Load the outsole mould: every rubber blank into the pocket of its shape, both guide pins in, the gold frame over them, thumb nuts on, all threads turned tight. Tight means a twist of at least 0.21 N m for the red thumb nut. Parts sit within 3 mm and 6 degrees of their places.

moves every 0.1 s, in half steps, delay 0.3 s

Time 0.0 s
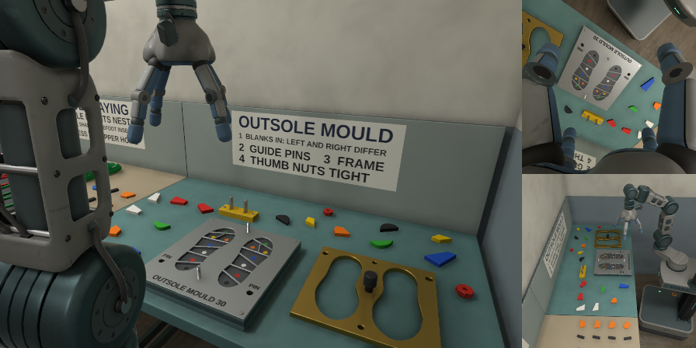C519 R467523385500600500423500564160t500407658i593500658m500593658r407500658e452487321

hold
Ri503500499r497500499
Ri511500495r489500495
Ri518500490r482500490
Ri522500486r478500486
Ri515500490r485500490
Ri512500491r488500491
Ri508500494r492500494
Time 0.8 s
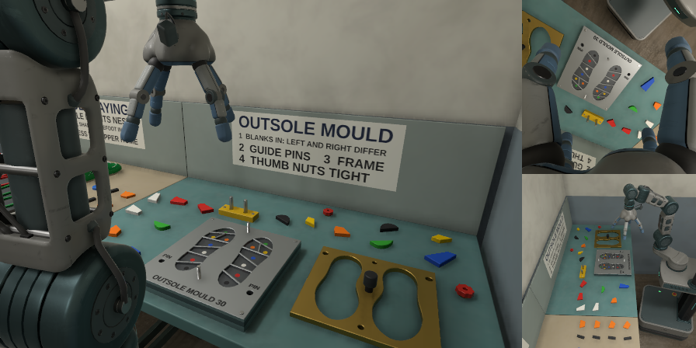C519 R467523385500600500423500564160t500407658i606500651m500593658r394500651e452487321

Ri506500495r494500495
Rt500501500i504500496m500499500r496500496
Rt500512500m500488500
R500502500
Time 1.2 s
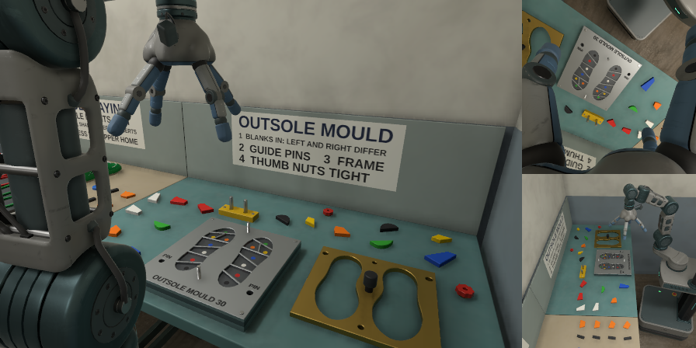C519 R467523385500600500423500564160t500407658i621500641m500593658r379500641e452487321

R500504500t500511499m500489499
Rt500511499m500490499
Rt500512500m500489500
Rt500512500m500488500
